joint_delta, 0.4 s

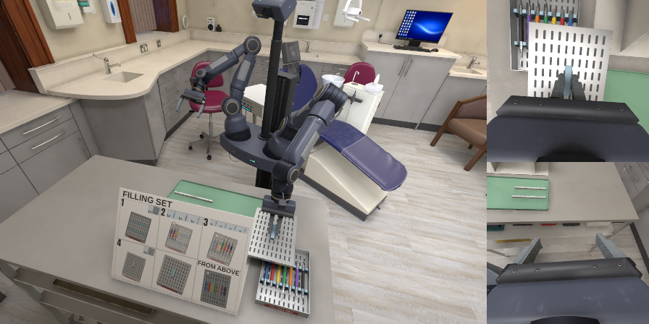R joints 39 -34 -6 141 42 43 75, 297 -302 234, 74 20 -64, 38 -91 15, 110. L joints 30 30 15 94 131 -35 36, 542 409 84, 36 15 -92, 39 -92 0, 14. Torso joints 535. Base. Camera 1024 601 758, -65 -47 -60, -61 79 5

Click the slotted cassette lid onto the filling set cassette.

R500500500500500499500500 L563614549263562414341486 B500500500
